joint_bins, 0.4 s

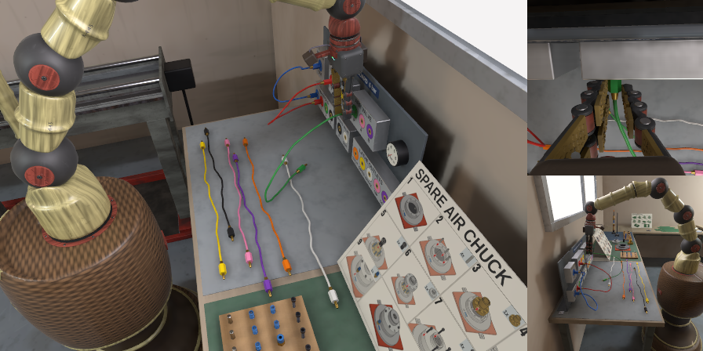R joints 10 26 15 70 5 64 -2, 727 -107 975, 10 6 -99, -17 -98 -7, 16. Torso joints 89. Base. Camera 255 -801 1506, 24 71 -66, 91 -40 -9

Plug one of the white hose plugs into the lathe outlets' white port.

128 128 128 128 128 128 128 52 128 128 128 128
